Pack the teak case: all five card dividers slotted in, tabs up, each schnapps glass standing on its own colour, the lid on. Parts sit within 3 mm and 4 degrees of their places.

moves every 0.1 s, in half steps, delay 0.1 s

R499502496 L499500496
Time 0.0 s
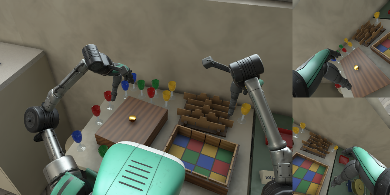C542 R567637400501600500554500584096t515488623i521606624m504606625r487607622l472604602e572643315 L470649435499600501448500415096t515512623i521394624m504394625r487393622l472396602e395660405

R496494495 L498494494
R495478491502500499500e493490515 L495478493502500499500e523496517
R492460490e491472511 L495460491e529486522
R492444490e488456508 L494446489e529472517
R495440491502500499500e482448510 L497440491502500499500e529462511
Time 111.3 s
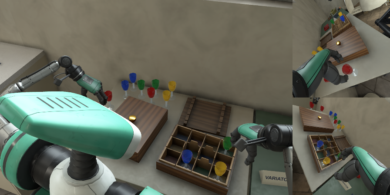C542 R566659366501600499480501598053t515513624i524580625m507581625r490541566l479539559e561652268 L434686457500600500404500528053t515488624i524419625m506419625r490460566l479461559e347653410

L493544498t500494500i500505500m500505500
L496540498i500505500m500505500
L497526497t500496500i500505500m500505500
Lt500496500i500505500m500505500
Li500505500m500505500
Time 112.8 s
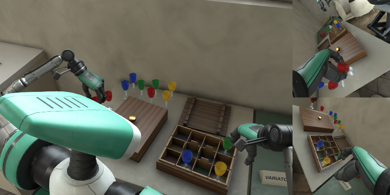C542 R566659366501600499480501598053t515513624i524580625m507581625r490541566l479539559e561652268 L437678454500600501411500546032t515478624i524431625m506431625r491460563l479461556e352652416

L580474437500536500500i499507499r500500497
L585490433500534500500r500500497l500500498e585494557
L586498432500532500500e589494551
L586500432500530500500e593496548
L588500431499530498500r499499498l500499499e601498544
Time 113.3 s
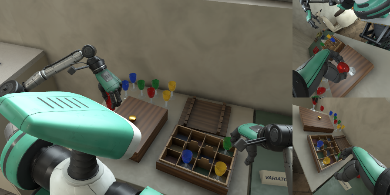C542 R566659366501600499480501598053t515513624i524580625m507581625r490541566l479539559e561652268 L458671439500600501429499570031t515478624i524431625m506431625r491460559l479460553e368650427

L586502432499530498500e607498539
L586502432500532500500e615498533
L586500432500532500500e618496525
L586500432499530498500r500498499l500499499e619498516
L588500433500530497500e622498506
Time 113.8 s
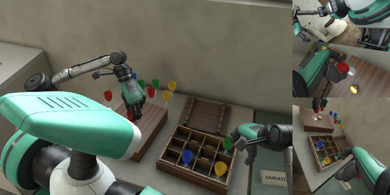C542 R566659366501600499480501598053t515513624i524580625m507581625r490541566l479539559e561652268 L481671422499600501451499587031t515478624i524431625m506431625r490459557l479459552e392648435

L588502433502530499500e627496497
L586502432500530500500e626496487
L585502433499530498500e624498478
L583500434500530497500e621498468
L576502438502528499500e615498460
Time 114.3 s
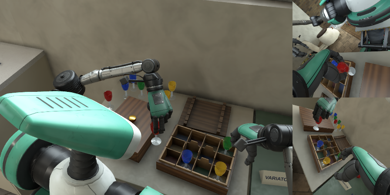C542 R566659366501600499480501598053t515513624i524580625m507581625r490541566l479539559e561652268 L505671405500600500479500598031t515478624i524431625m506431625r490458556l478458551e426645433

L553512454502522499500e586504466
L530522473500514497500
L510518490499506498500
L500508497499502498500
hold
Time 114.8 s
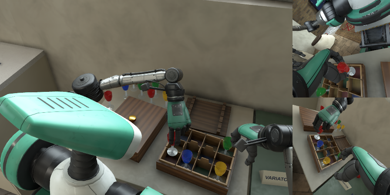C542 R566659366501600499480501598053t515513624i524580625m507581625r490541566l479539559e561652268 L516674397500600501493499600031t515478624i524431625m506431625r490458556l478458551e436646428

L497502497
hold
hold
L496524498501500502500
L495548497503500503500
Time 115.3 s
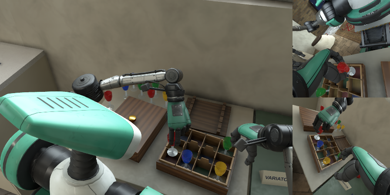C542 R566659366501600499480501598053t515513624i524580625m507581625r490541566l479539559e561652268 L516674397500600500493500600031t515478624i524431625m506431625r490458556l478458551e436646428

L495572497503500503500
L497578497e504536499
L497564497
L497540500
L496522498
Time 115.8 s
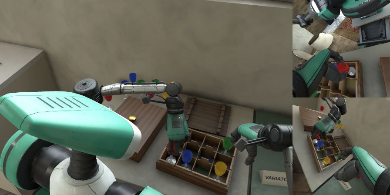C542 R566659366501600499480501598053t515513624i524580625m507581625r490541566l479539559e561652268 L516690397498600501493498600031t515478624i524431625m506431625r490458556l478458551e435652429

L497512497
L497506497
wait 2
Lt501490498i499505499m500505499
L499502498500502500500t500497500i500502500m500502500
Lt500501500i500499500m500499500
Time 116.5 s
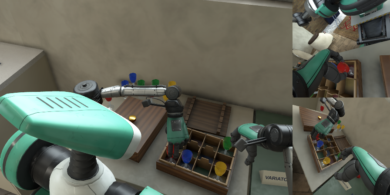C542 R566659366501600499480501598053t515513624i524580625m507581625r490541566l479539559e561652268 L516693397499600502493498600032t515478624i524431625m506431625r490458556l478458551e435654429

Lt500501500i500499500m500499500
Lt500502500i500498500m500498500
L497498497t500502500i500497500m500497500
L496480498500496500500t500506500i500493500m500493500r500501501l500501501
L491456502500492500500t500507500i500490500m500490500r500503503
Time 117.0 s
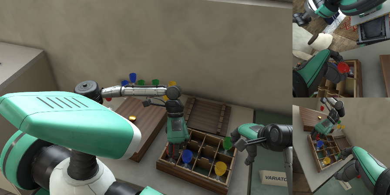C542 R566659366501600499480501598053t515513624i524580625m507581625r490541566l479539559e561652268 L516692397499600501494499600038t515481624i524428626m506428625r490458556l478458551e435654429

L477440522502482499500r500502506l500502505
L460438543502472499500i500496500l500501504e451476519
L444458567500466500500l501502504e429486524
L431482580500466500500r500500502l501501504e417500524
L425498585500468500500r500500502l501500504e413512520
